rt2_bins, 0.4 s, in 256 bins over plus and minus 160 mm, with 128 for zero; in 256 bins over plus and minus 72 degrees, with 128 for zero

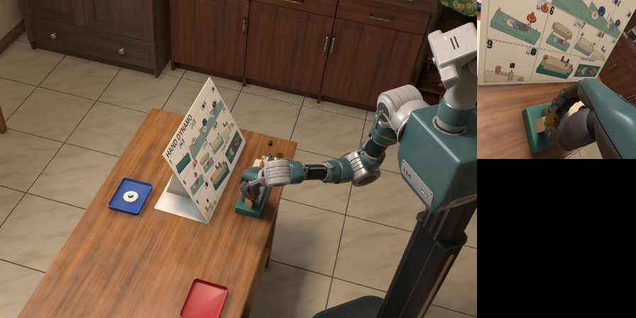R 386 -357 90, 0 -1 -100, 14 -99 1, 19, tips 15 29 125, 24 64 126, 6 63 125, -10 40 66, -21 39 59. Base. Camera 969 752 1481, -31 -64 -70, -92 38 6

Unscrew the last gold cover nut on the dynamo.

0 129 127 128 128 128 204 248 128 133 127 127 126 128 128 125 128 128 128 125 128 128 126 128 128 128
